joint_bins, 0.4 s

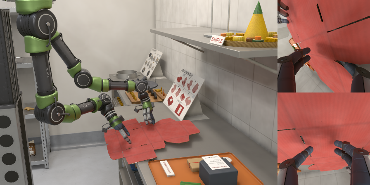R joints -42 -3 92 -45 -94 -37, 465 -34 897, 52 7 -85, -2 100 8, 55, tips 0 -37 146, 12 35 146, -12 35 146. L joints 0 23 60 9 -64 -115, 634 103 906, 0 -71 -71, 50 61 -61, 70, tips 0 44 145, 12 -43 147, -12 -43 147. Torso joints 773. Base. Camera 195 -1541 1571, 21 94 -27, 97 -23 -3

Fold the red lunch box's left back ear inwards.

142 146 99 123 150 132 111 128 128 128 128 128 128 128 128 128 128 127 129 128 128 128 142 128 128 128 128 128 128 128 128 128 128 128 128 128
